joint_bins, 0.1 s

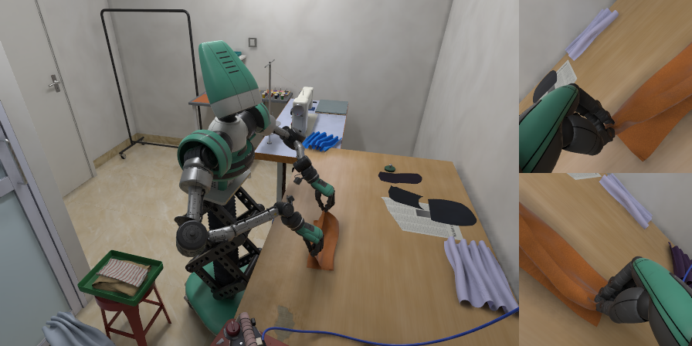R joints 32 59 -47 125 32 -63 45, 452 -171 865, 5 2 -100, 97 25 5, 0, tips 14 42 125, 21 49 125, 3 50 125, -12 47 121, -28 49 109. L joints 48 44 -67 126 19 -80 66, 445 73 883, 9 -1 -100, -99 11 -9, 0, tips 15 -41 123, 20 -55 126, 4 -49 124, -12 -47 122, -28 -49 109. Torso joints 275. Base. Camera 613 -1075 1731, -33 80 -51, 93 38 -1

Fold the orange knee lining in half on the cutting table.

130 128 130 127 130 129 126 1 128 128 128 128 128 128 128 128 128 128 128 128 128 128 128 130 126 130 128 129 123 130 0 128 128 128 128 128 128 128 128 128 128 128 128 128 128 128 128 128 128 128
